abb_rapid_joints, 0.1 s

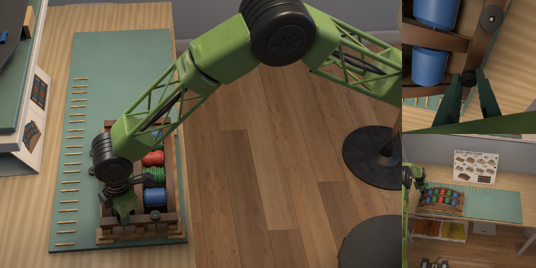R joints -20 53 84 0 43 -25, 930 311 857, 0 0 -100, -70 71 0, 24. Torso joints 648. Base. Camera 646 1050 2001, 8 -68 -73, -99 -13 1
MoveAbsJ [-19.6,53.1,84.4,0.1,42.7,-25.1], vmax, fine, tool0;
g_MoveTo 24.0;
Set_torso [648.1];
Set_base [0.0,0.0,0.0];

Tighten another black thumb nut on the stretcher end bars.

MoveAbsJ [-19.7,53.1,84.4,-0.4,42.4,-4.6], vmax, fine, tool0;
g_MoveTo 16.1;
Set_base [0.1,0.1,0.0];
